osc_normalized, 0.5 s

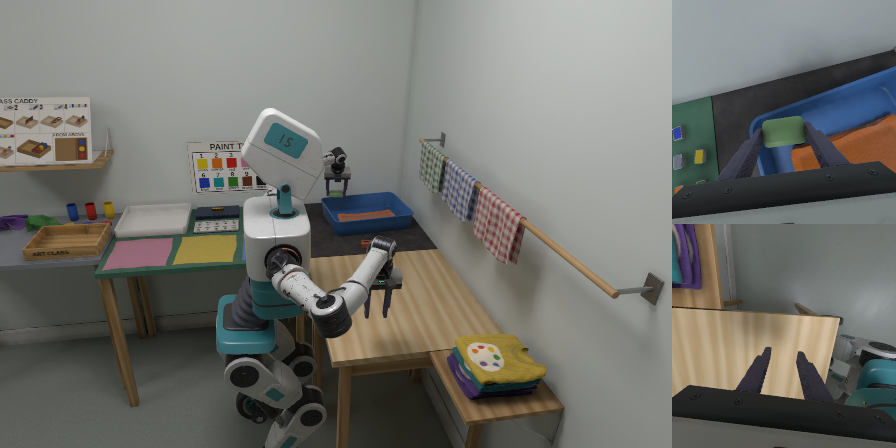R 330 -271 132, 1 14 -99, -100 9 0, 47. L 392 742 130, 5 42 -91, 99 -11 1, 75. Base. Camera -34 -1416 1024, 18 88 -44, 98 -18 2

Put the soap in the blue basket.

[0.000, 0.000, 0.000, 0.000, 0.000, 0.000, 0.27, 0.255, 0.012, -0.242, 0.000, 0.001, 0.232, -0.10, 0.000, 0.000, 0.000]
